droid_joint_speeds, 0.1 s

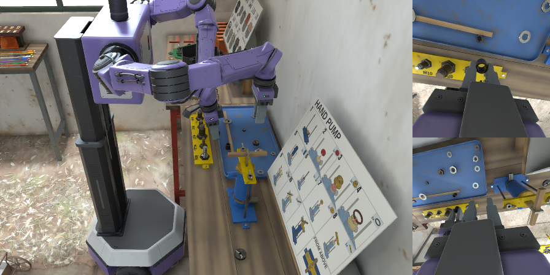R joints 118 49 63 97 -42 -100 68, 525 -243 272, 0 0 -100, 9 -100 0, 24. L joints 113 -16 52 94 -63 -59 123, 390 -108 95, 21 3 -98, 9 -100 -1, 22. Torso joints 808. Base. Camera 338 -1198 931, 1 79 -62, 100 0 2

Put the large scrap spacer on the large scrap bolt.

[0.00, -0.01, 0.00, -0.01, 0.00, 0.00, 0.00, 0.74, -0.43, -0.05, 0.29, -0.13, -0.25, -0.51, 0.37, 1.00, 0.001, 0.000, 0.000, 0.00]
